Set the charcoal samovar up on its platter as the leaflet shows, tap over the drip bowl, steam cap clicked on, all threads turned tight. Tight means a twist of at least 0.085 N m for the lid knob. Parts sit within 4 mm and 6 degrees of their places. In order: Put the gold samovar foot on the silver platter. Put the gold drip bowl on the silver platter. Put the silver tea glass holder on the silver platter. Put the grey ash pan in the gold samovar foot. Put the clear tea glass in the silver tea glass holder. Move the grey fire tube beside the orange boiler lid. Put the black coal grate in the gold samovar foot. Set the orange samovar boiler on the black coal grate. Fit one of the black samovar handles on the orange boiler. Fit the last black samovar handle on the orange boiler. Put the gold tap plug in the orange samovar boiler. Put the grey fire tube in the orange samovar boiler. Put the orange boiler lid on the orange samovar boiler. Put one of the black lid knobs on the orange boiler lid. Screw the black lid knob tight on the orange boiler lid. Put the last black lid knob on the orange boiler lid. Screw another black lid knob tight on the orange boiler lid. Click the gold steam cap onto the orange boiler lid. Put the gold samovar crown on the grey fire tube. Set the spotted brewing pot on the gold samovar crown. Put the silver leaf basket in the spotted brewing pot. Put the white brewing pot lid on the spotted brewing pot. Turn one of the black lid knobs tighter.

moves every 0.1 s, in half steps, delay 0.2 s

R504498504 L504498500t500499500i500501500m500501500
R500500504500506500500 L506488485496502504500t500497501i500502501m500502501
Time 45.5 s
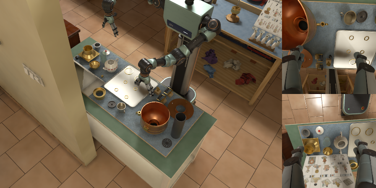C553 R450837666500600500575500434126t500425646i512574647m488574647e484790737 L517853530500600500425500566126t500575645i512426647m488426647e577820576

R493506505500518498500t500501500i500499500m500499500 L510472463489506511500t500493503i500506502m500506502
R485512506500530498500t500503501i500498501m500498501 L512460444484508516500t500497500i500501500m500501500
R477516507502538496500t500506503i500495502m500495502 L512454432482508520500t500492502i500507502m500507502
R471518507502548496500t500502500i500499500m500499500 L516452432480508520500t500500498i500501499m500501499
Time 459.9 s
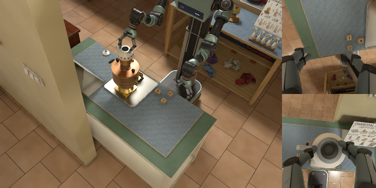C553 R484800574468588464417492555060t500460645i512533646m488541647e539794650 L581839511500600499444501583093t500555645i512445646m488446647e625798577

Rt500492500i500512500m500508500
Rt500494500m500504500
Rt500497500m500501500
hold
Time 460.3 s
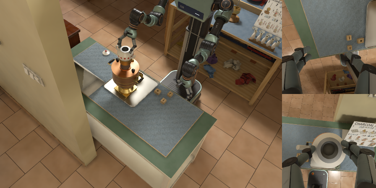C553 R484800574468588464417492555072t500454645i512541647m488547647e539794650 L581839511500600499444501583093t500555645i512445646m488446647e625798577

R503494506
R510474513
R514452520t500501500i500499500
R512432517500502500500m500498500
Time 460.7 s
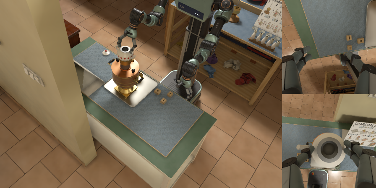C553 R485798574468588464417492555076t500453645i512545646m488547647e539794649 L581839511500600499444501583093t500555645i512445646m488446647e625798577

R504424516502504498500t500503500i500497500m500496500
R486458534504506496500t500504500m500498500
R468502556504508496500i500497500m500497500
R458538571503508494500t500503500
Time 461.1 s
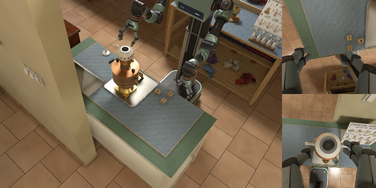C553 R486785577468588466418492557072t500455645i512544646m488544647e538788647 L582839511500600499444501583093t500555645i512445646m488446647e625798577

R455554578503508494500t500504500i500496500m500495500
R453562582504508496500t500501500i500499500m500499500
R457560579502506496500t500504500i500496500m500497500
R457562579504506496500t500502500m500497500
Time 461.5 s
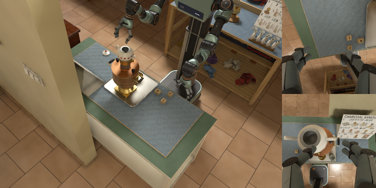C553 R475796595469590470422494562065t500459645i512541646m488541647e530798657 L581839512500600499444501583093t500555645i512445646m488446647e625798577

R457562579504508496500t500503500
R457562579504508496500t500502500i500497500m500497500
R455562578504508496500t500503500
R455560578504508496500t500506500i500496500m500496500
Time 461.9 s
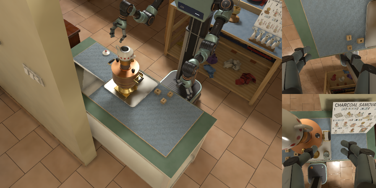C553 R465811612471592474425495566059t500462645i512537646m488538647e522809673 L582839512500600499444501583093t500555645i512445646m488446647e625798577

R457562579504508496500t500501500i500500501m500499500
R459562577502506496500t500503500i500497500m500497500
R461564577502506496500t500503500i500497500m500497500
R464568575504508496500t500502500i500498500m500498500
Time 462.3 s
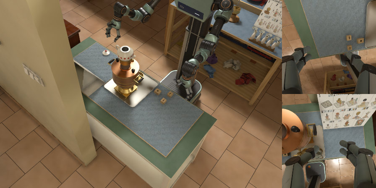C553 R455825629473594477429496570053t500465645i512535647m488536647e515815691 L581839512500600499444501583093t500555645i512445646m488446647e625798577

R468572574504508496500t500505499i500496499m500496499
R472574574502508496500t500501500i500499500m500499500
R476578573502508496500t500503500i500497500m500497500
R482580569502506496500i500497500m500497500
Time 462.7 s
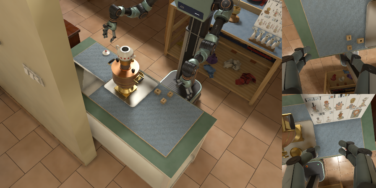C553 R448841645475595481433497574045t500470645i512532646m488532646e513817709 L581839512500600499444501583093t500555645i512445646m488446647e625798577

R486582566502506496500t500504500i500495500m500495500
R487586566503508494500i500495500m500495500
R489586566503508494500t500504500i500495500m500495500
R489584564502508496500t500500501i500500501m500500501
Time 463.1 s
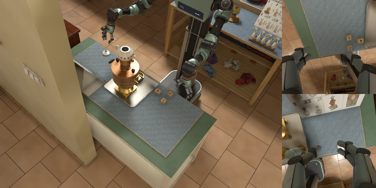C553 R443860660478596484437499577038t500473645i512527646m488528646e514818722 L581839512500600499444501583093t500555645i512445646m488446647e625798577

R489584566502508498500t500504500i500498500m500498500
R491584563502506496500t500502500i500497500m500497500
R491576557502506496500t500503499i500497499m500497499
R492564549502506498500t500505499i500495499m500495499
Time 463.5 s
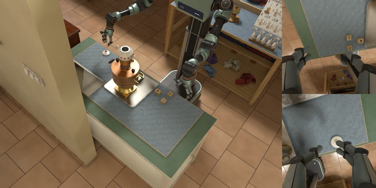C553 R441877672481597486441499580033t500475645i512525647m488526647e516819728 L581839512500600499444501583093t500555645i512445646m488446647e625798577

R496544537502504498500t500501500i500499500m500499500
R500522520t500503500i500498500m500498500
Rt500499501i500500501
Rt500502500i500498500m500498500
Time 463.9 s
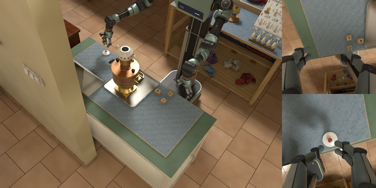C553 R439890682483598488443500582026t500479645i512522646m488523646e516819730 L581839512500600499444501583093t500555645i512445646m488446647e625798577

Rt500498500i500499500m500499500
R502498500
hold
R500512498
R497536494
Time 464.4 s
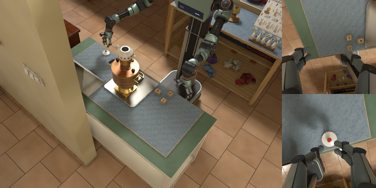C553 R439890682483598488443500582026t500478645i512521646m488521646e516819730 L581839512500600499444501583093t500555645i512445646m488446647e625798577

R495554493500502502500
R495554493
R495544494
R496530496
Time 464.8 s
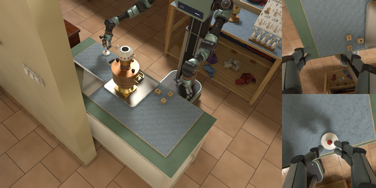C553 R438897680483598488444500583027t500477645i512521646m488521646e516820724 L581839512500600499444501583093t500555645i512445646m488446647e625798577

R500518498
hold
R502498502
R502496502500500500500
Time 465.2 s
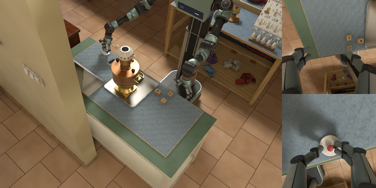C553 R437906679482598488444500583027t500477645i512521646m488521646e515820717 L581839512500600499444501583093t500555645i512445646m488446647e625798577

hold
hold
R502498502
hold
hold
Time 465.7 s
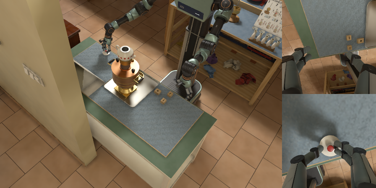C553 R437906679482598488444500583027t500477645i512521646m488521646e515820717 L581839512500600499444501583093t500555645i512445646m488446647e625798577

R504496502t500503500i500496500m500497500
Rt500504500i500495500m500496500
R504498502t500504500i500495500
Rt500504500i500495500m500496500
Rt500504500i500495500m500496500
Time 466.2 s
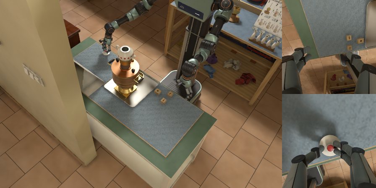C553 R437906679482598488444500583020t500481645i512517647m488518646e515820717 L581839512500600499444501583093t500555645i512445646m488446647e625798577

Rt500504500i500495500m500496500
Rt500504500i500495500m500496500
Rt500504500i500497500m500496500
Rt500499500i500500499m500496500
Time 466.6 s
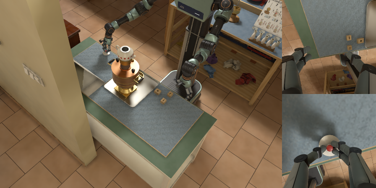C553 R437906679482598488444500583010t500485645i512512647m488514646e515820717 L581839512500600499444501583093t500555645i512445646m488446647e625798577

Rt500502499i500497498m500499499
Rt500505498i500495498m500497499
Rt500505498i500496499m500499499
Rm500498499
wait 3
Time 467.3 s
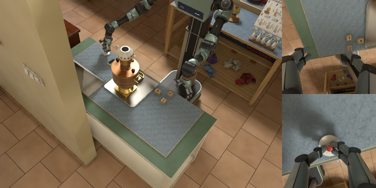C553 R437906679482598488444500583009t500486645i512511646m488513646e515820717 L581839512500600499444501583093t500555645i512445646m488446647e625798577

hold
R504494500m500497499
hold
Rt500505498
hold
Ri500496499
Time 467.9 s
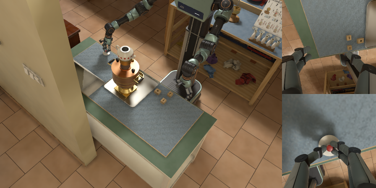C553 R437906679482598488444500583009t500486645i512511646m488513646e515820718 L581839512500600499444501583093t500555645i512445646m488446647e625798577

R502494500
R504478498
R503458490500498498500
R506448467498498496500
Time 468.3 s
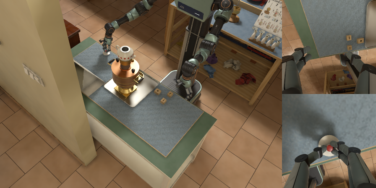C553 R437904679482598488444500583009t500486645i512511647m488513646e516820718 L581839512500600499444501583093t500555645i512445646m488446647e625798577

R509442441496496496500i500495498m500496498
R511436424498494496500t500505498
R513426418498496496500m500496499
R517422420498496496500
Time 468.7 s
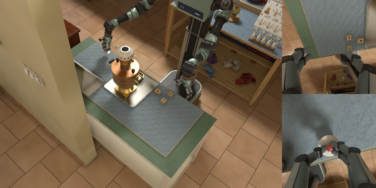C553 R438892667485598486441503581008t500486645i512511647m488512646e515819715 L581839512500600499444501583093t500555645i512445646m488446647e625798577

R518418425498496496500
R518412429498494496500
R519412435
R521408437498496498500
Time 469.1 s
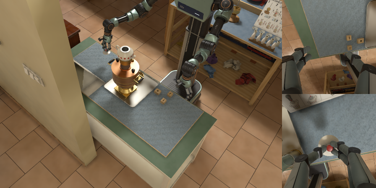C553 R442875651488598484439506579008t500486645i512510646m488512646e514818707 L581839512500600499444501583093t500555645i512445646m488446647e625798577

R524408443
R528404444500496500500
R532406446502496502500
R538408445503496506500
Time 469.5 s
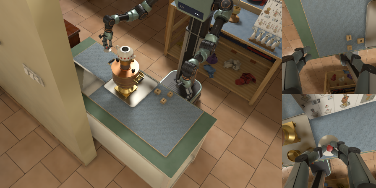C553 R447855637489598483437507577008t500486645i512510646m488512646e513814698 L581839512500600499444501583093t500555645i512445646m488446647e625798577

R542414443505496507500
R539416439505496509500
R530412432504496514500
R518414433504498516500
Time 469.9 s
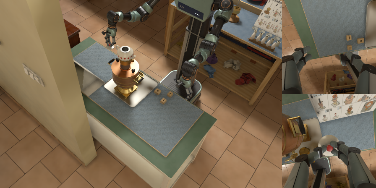C553 R455835624484598485434501575008t500486645i512510646m488512646e516811684 L581839512500600499444501583093t500555645i512445646m488446647e625798577

R508410431502500518500
R505412435502500514500
R505406437499500508500
R506404445498500498500
